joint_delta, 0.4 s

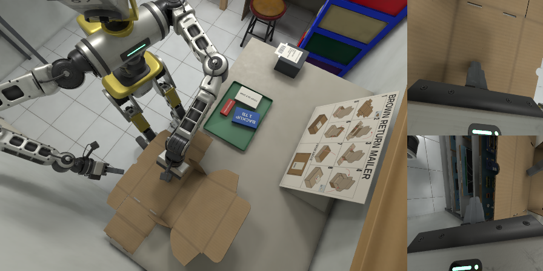R joints 48 105 -95 126 -43 13 -160, 297 -329 836, 49 50 -72, 63 37 69, 0. L joints 86 -8 -102 64 -86 49 -6, 465 -199 878, 11 -47 -88, -98 -22 -1, 0. Torso joints 393. Base. Camera 646 -188 1702, -25 25 -94, 68 74 1

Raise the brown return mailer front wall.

R412408612441365492666501 L487492493482499499492500 B500500500
